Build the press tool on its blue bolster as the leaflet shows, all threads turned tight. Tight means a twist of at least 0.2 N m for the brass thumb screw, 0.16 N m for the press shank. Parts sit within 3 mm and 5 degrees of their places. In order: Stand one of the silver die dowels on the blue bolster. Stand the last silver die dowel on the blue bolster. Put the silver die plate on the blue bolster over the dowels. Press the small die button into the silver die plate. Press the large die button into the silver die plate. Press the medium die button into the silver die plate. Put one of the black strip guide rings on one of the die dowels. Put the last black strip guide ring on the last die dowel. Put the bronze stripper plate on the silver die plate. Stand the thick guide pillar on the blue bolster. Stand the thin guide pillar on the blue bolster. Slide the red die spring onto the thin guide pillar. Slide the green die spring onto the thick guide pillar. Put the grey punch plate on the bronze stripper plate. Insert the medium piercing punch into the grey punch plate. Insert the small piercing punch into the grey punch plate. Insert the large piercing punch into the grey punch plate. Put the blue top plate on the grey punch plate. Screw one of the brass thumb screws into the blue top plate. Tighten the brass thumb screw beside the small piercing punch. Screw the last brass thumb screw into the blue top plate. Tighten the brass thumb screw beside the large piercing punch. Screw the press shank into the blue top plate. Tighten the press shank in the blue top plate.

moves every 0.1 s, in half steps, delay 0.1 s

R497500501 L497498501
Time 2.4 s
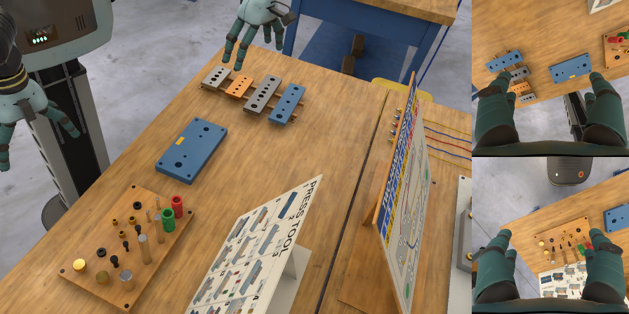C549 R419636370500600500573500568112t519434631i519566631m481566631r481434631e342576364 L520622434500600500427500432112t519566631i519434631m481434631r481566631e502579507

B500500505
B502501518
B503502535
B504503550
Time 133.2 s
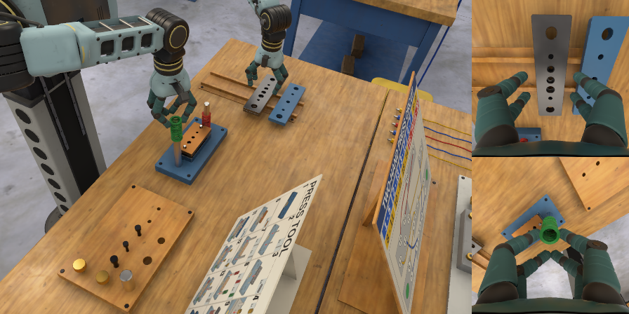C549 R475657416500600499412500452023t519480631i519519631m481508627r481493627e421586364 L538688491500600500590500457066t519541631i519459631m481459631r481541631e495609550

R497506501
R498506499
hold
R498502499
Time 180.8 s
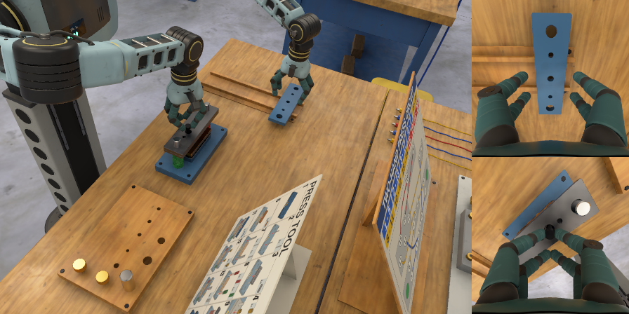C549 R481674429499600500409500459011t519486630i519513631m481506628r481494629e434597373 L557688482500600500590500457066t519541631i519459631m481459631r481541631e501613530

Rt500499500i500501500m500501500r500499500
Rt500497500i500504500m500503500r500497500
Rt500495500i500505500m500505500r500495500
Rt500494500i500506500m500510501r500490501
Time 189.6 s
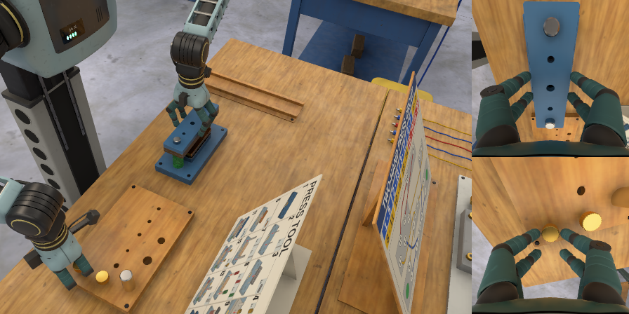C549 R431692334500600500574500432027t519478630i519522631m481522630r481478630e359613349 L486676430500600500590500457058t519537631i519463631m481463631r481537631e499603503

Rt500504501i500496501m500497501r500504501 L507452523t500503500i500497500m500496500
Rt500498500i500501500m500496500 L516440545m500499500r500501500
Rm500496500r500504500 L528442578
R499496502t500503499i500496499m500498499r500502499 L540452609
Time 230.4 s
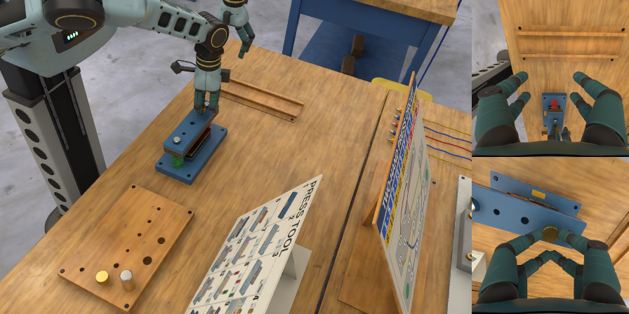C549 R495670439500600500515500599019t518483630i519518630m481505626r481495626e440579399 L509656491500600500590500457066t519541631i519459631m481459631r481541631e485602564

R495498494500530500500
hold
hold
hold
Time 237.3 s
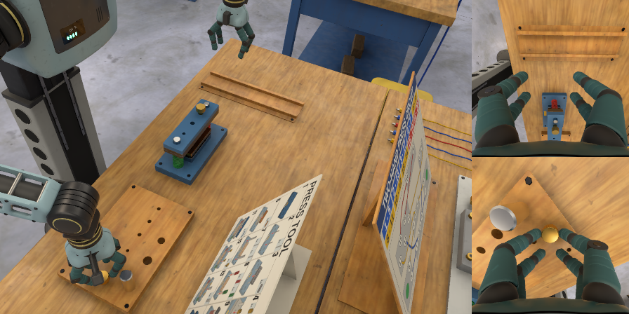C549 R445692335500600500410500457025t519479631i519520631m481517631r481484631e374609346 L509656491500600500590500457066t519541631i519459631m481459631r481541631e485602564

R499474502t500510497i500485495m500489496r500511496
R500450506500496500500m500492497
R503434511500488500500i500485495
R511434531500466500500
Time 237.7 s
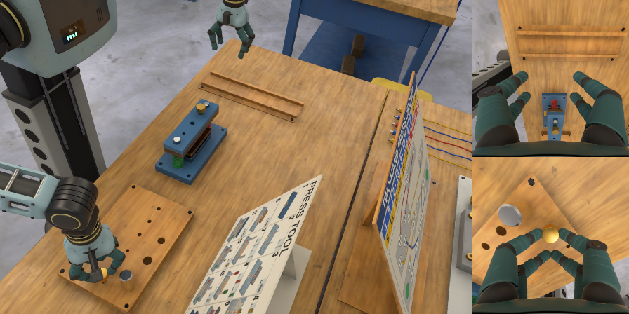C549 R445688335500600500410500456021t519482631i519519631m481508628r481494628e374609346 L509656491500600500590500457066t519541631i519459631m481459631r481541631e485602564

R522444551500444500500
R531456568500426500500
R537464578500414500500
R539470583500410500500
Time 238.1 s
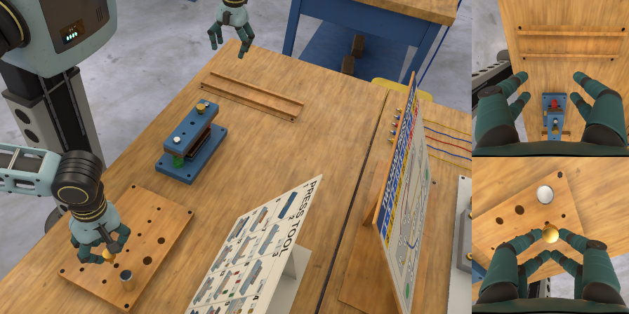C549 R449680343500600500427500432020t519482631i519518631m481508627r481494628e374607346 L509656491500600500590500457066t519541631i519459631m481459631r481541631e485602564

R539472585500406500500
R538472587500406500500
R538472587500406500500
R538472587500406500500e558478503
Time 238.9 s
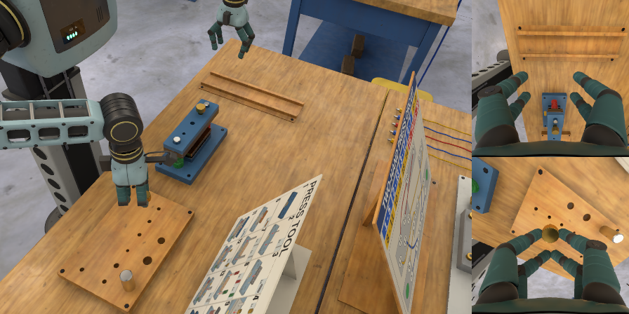C549 R461671369500600500519500402020t519482631i519518631m481508627r481494628e388602346 L509656491500600500590500457066t519541631i519459631m481459631r481541631e485602564

R539472585500406500500
R538472587500406500500
R539472585500406500500
R539472585502406501500e570482526
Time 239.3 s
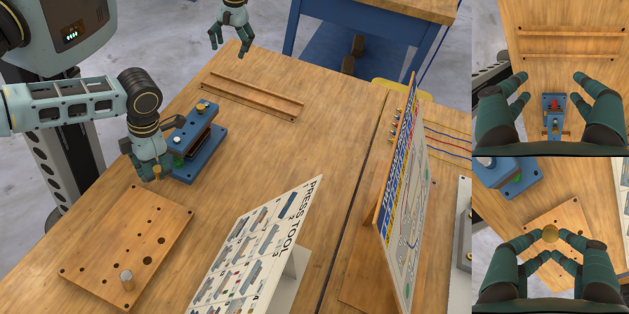C549 R467667382500600499564499423020t519482631i519518631m481508627r481494628e398599348 L509656491500600500590500457066t519541631i519459631m481459631r481541631e485602564

R538472587502406501500e572482531
R539472585502404501500e573482535
R539472585501406498500
R539476585501404498500
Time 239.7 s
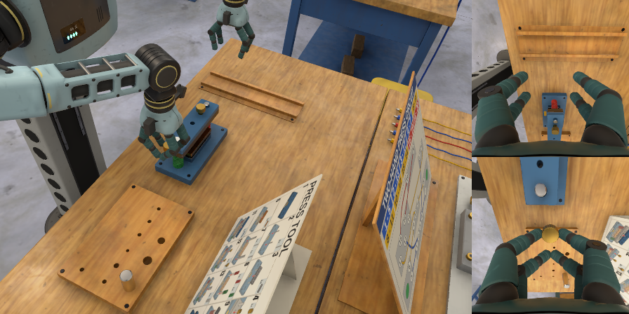C549 R474663395499600499593500464020t519482631i519518631m481508627r481494628e409596353 L509656491500600500590500457066t519541631i519459631m481459631r481541631e485602564

R537480585501406498500
R535492584502408501500
R534500580502412501500
R528508565500428500500
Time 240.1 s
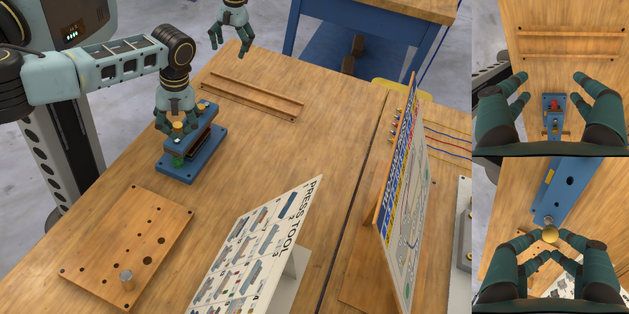C549 R480660408500600499599500514020t519482631i519518631m481508627r481494628e420595359 L509656491500600500590500457066t519541631i519459631m481459631r481541631e485602564

R521510548501446498500
R510510528501468498500
R504510514
R499508504
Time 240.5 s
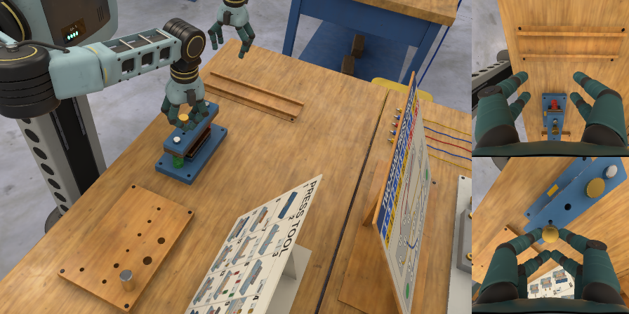C549 R483662416500600499591501541020t519482631i519518631m481508627r481494628e427597364 L509656491500600500590500457066t519541631i519459631m481459631r481541631e485602564

R497508501
R498506499
R498504499
hold
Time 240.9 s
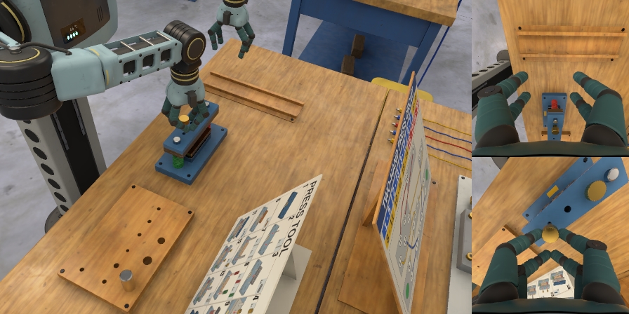C549 R483663416500600500591500542020t519482631i519518631m481508627r481494628e428598365 L509656491500600500590500457066t519541631i519459631m481459631r481541631e485602564

R496502499
hold
R496500499
hold
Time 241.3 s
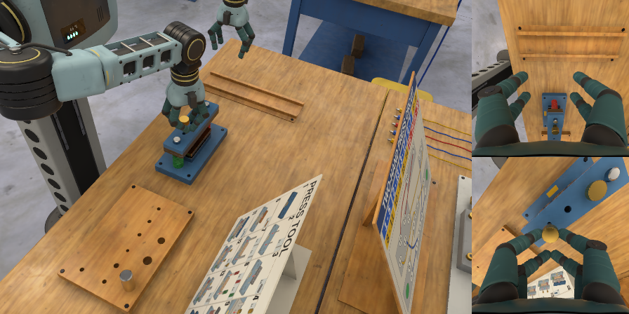C549 R483664416500600500591500542020t519482631i519518631m481508627r481494628e428598365 L509656491500600500590500457066t519541631i519459631m481459631r481541631e485602564

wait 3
R496498499
hold
hold
R496504499
R494508498e500498500
R494512500
R496510501
R497508501
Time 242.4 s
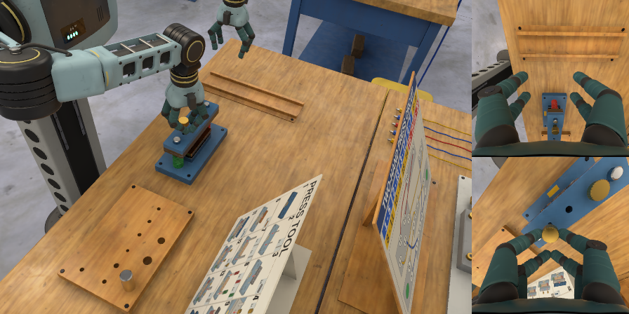C549 R483665416500600500591500542020t519482631i519518631m481508627r481494628e427598365 L509656491500600500590500457066t519541631i519459631m481459631r481541631e485602564

R498506499
R498506499
hold
R496502499
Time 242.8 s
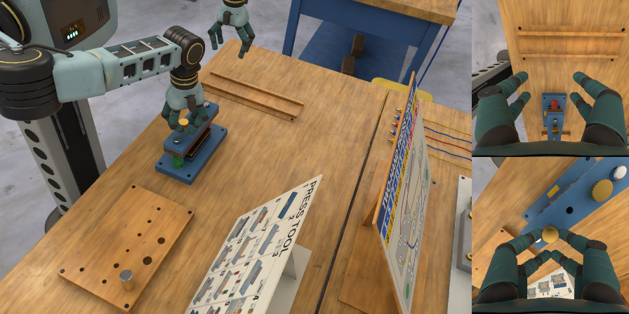C549 R483666416500600500591500542020t519482631i519518631m481508627r481494628e428598365 L509656491500600500590500457066t519541631i519459631m481459631r481541631e485601564

hold
R496500499
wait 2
R498502499
R498504499
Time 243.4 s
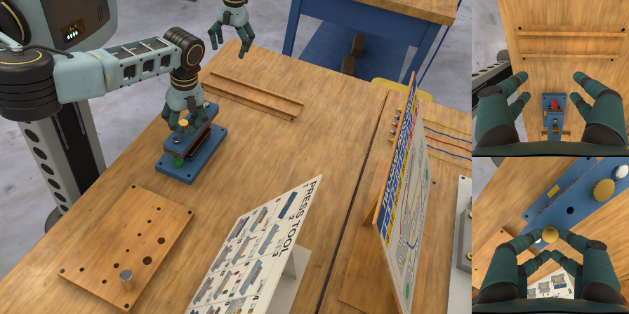C549 R483667416500600500591500542020t519482631i519518631m481508627r481494628e428598365 L509656491500600500590500457066t519541631i519459631m481459631r481541631e485601564

R498508499
R496510499
R496510499
R496508499501504498500
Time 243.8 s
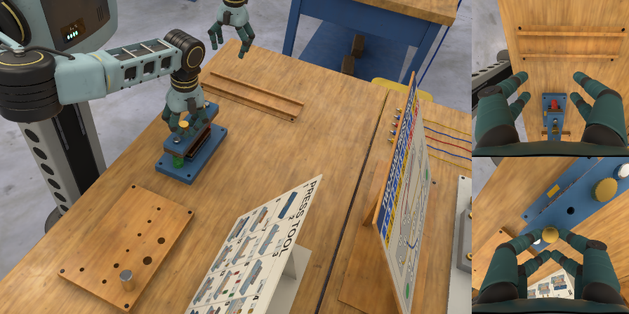C549 R483668416500600500591500542020t519482631i519518631m481508627r481494628e428599365 L509656491500600500590500457066t519541631i519459631m481459631r481541631e485601564

R492504498501528498500
R488502498501558498500
R482502499500598500500
R479502500502626501500e491488495
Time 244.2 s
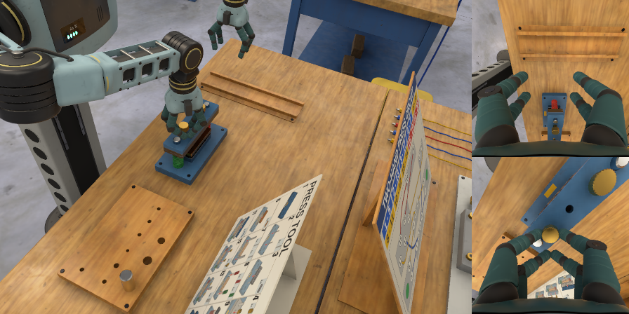C549 R482669416501600500596499526020t519482631i519518631m481508627r481494628e427599364 L509656491500600500590500457066t519541631i519459631m481459631r481541631e485601564

R476500503502646501500
R475500507502656501500
R477500512500660500500
R480500517500660500500e502484507
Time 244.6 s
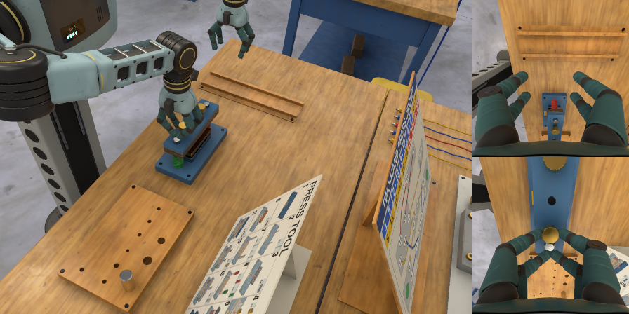C549 R479669416501600500588500453020t519482631i519518631m481508627r481494628e426597363 L509656491500600500590500457066t519541631i519459631m481459631r481541631e485602564

R483502520500660500500e505482510
R489502522502660501500e509482513
R495500524502660501500e515484519
R499500525502660501500e515484519
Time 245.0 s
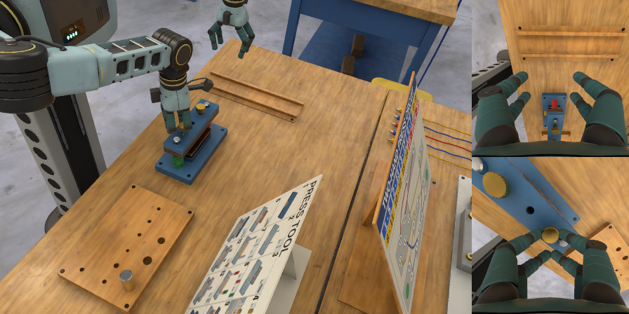C549 R477669419501600500523500403020t518482631i519518631m481508627r481494628e426595365 L509656491500600500590500457066t519541631i519459631m481459631r481541631e485602564

R504500522500660500500e516484522
R508500521500660500500e518484524
R513500519500660500500e518484524
R516500515502660501500e518486524
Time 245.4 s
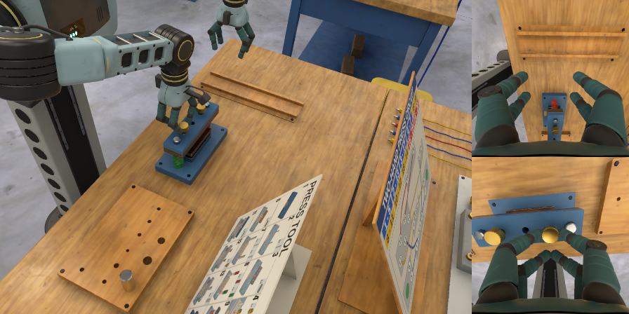C549 R478669423500600500442500419020t518482631i519518631m481508627r481494628e428592368 L509656491500600500590500457066t519541631i519459631m481459631r481541631e485602564

R520502510502660501500e516486524
R521500506500660500500
R521500500500660500500
R520500496500660500500
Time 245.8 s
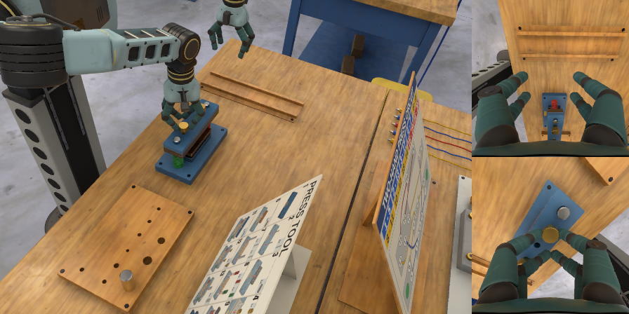C549 R481669425500600500400500491020t519482631i519518631m481508627r481494628e431589371 L509656491500600500590500457066t519541631i519459631m481459631r481541631e485602564

R520500489501660498500
R517500486501660498500
R514500481500658500500e502478515
R511502478500658500500
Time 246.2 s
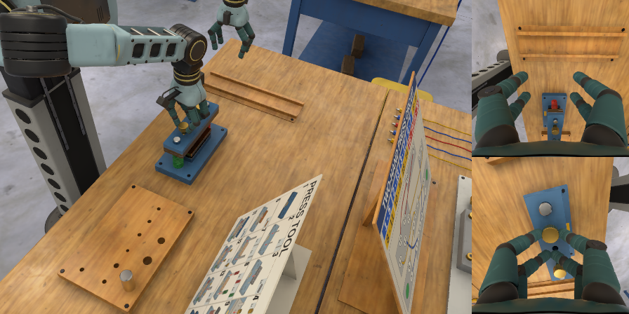C549 R484669423500600500428500569020t519482631i519518631m481508627r481494628e432587374 L509656491500600500590500457066t519541631i519459631m481459631r481541631e485602564

R505500476500660500500
R501500477500656500500
R496500478501642498500
R493502481501618498500t500507498i500489496m500499499r500501499
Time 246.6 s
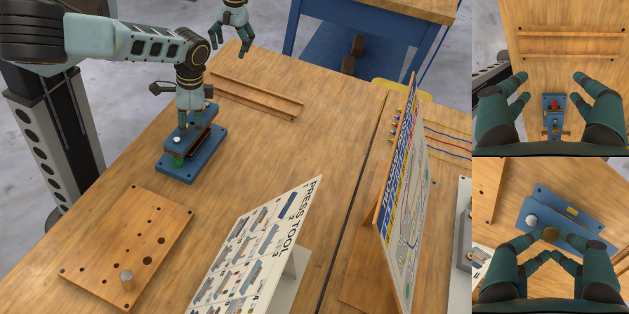C549 R486669420500600500503500600020t519482631i519518631m481508627r481494628e431583376 L509656491500600500590500457066t519541631i519459631m481459631r481541631e485602564

R493502487500578500500t500502500i500496499m500499500
R496502492500542500500t500499500i500501500m500501500r500499500
R497500497500518500500t500497500i500503500m500503500r500497500
R498500499500502500500t500495500i500505500m500505501r500495501
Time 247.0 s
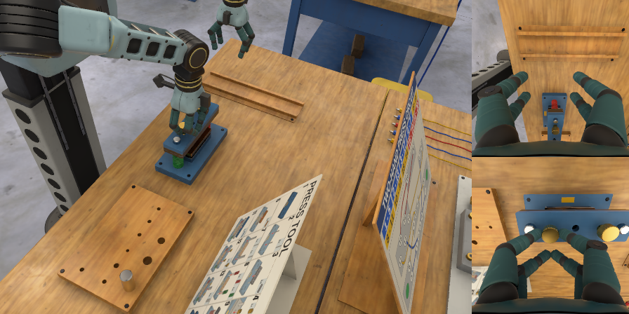C549 R485669418500600500544500590023t518480631i519520631m481508628r481493628e430580376 L509656491500600500590500457066t519541631i519459631m481459631r481541631e485602564

R499500504500474500500t500493499i500507499m500512502r500487502
R500500508500440500500t500496500i500504500m500512503r500487503
R500498515500400500500t500499500i500501500m500511502r500488502
R498498520500370500500
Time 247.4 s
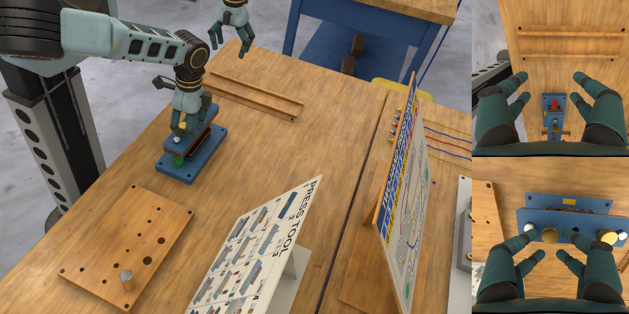C549 R485670419500600500529500596035t518474631i519525631m481519630r481482630e431581376 L509656491500600500590500457066t519541631i519459631m481459631r481541631e485602564

R495498524500350500500m500504501r500496501
R490498524501340498500e508522494
R485498521501336498500
R482498517501336498500r500499500
